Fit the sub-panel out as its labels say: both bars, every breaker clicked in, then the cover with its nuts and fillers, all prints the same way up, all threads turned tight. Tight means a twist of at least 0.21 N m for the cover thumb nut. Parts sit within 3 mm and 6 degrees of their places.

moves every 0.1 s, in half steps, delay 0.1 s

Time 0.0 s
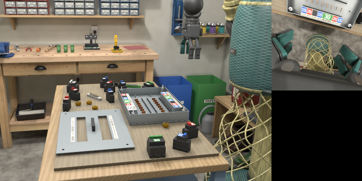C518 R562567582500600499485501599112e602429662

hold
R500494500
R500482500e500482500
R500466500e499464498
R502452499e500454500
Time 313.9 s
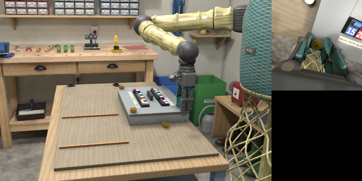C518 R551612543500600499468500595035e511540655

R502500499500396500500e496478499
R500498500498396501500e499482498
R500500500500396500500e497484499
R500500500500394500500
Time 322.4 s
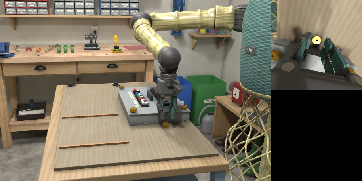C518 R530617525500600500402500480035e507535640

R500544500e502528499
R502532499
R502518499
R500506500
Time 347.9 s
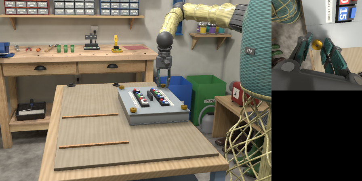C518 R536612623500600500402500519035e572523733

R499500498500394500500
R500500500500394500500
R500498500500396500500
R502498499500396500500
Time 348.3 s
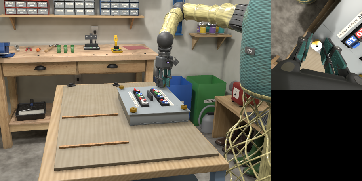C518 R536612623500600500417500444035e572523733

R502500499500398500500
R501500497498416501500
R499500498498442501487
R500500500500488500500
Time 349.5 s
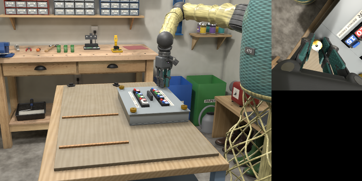C518 R536612623500600500416500446024e572523733

R502498499500604500500
R502498499500604500500
R502498499499602498500e503506501
R502498499501602497500
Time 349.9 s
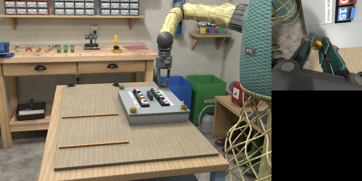C518 R536612623500600500404500529024e572523733

R502498499501604497500
R502498499500596500500
R502498499500580500500
R502498499500568500500
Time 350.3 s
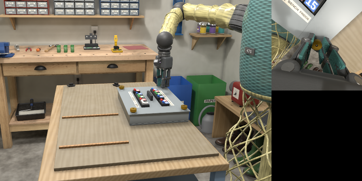C518 R536612623500600500449500586024e572524733

R502498499500564500500
R502498499499564498500
R502498499499564498500
R502498499500564500500
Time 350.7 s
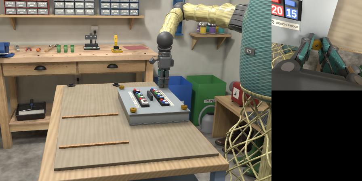C518 R536612623500600500497500600024e572524733

R502498499502564499500
R502500499500556500500e500508500
R502500499500478500500
hold
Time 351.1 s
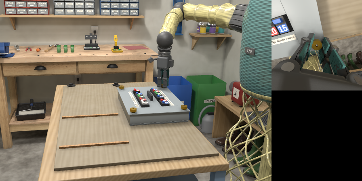C518 R536612623500600500540500592025e572524733

hold
R502500499500498500500
hold
R502500499500498500521
hold
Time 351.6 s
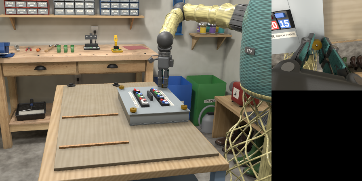C518 R536612623500600500523501597023e573524733

hold
R499498498500500500500
R499494498
R499488498
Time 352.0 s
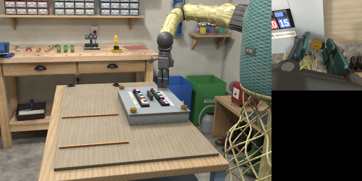C518 R536612623500600499522501597045e573524733

R498478501500500500488
R493464504
R481462513500504500500
R464474525500510500500
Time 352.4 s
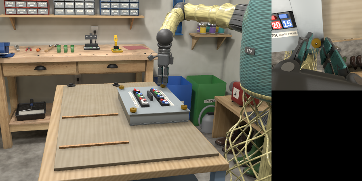C518 R536608623500600499523501597032e574524734

R442488541500514500500
R424496556502518499500
R411500567502522499500
R404500571501524502500
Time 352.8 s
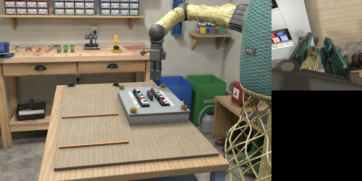C518 R524604632500600499532501595033e579525736

R400500572501524502500
R400500572503524501500
R400500572503524501500
R398500573503524501500
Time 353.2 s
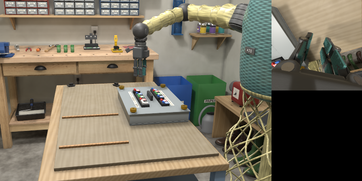C518 R503604647500600499548500587033e580525737

R400498572501522502500
R405498568501522502500
R416502558503520501500
R433508546503516501500
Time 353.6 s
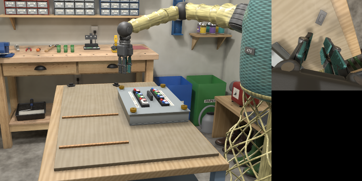C518 R482604663501600499563500578033e575522734

R454520533503512501500
R475536519
R489540506501502502500
R497532499
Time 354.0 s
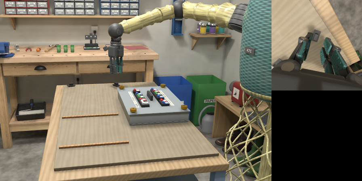C518 R471608671501600500570499572033e570521731

R501516497
R502506499
R502500499
hold
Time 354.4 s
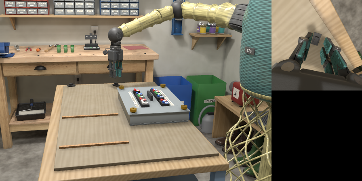C518 R470613671500600500570500572033e569521731

hold
R501502497
R501508497501502502500
R501520497501504502500
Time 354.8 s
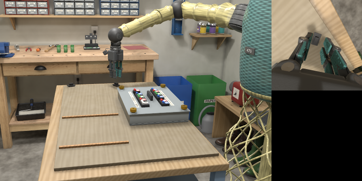C518 R471614671500600500570500572033e569521731

R503530497500504500500
R501536497
R501536497
R501524497
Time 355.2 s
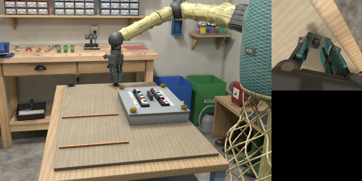C518 R471619671500600500571500570033e567521730

R501512497
hold
hold
R501498497500500500468
